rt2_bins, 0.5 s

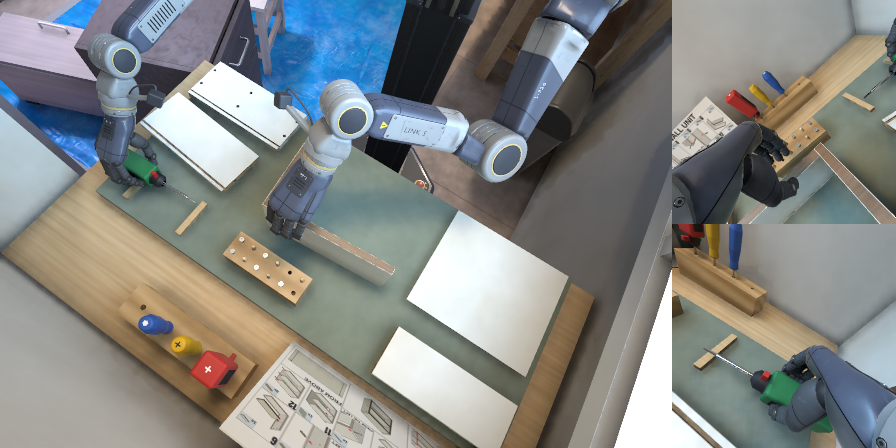R 528 -449 70, 2 21 -98, 99 -12 0, 36, tips 15 20 124, 20 71 126, 4 71 126, -12 71 122, -27 70 109. L 525 -98 172, 1 1 -100, -96 29 -1, 33, tips 15 -23 124, 21 -71 125, 4 -71 126, -12 -71 121, -27 -73 109. Base. Camera 762 39 840, -35 -7 -93, -38 92 7

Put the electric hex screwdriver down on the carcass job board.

0 128 127 122 128 127 128 200 128 128 128 128 128 128 128 128 128 128 128 128 128 128 128 128 128 129 128 128 128 167 128 128 128 128 128 128 128 128 128 128 128 128 128 128 128 128 128 128
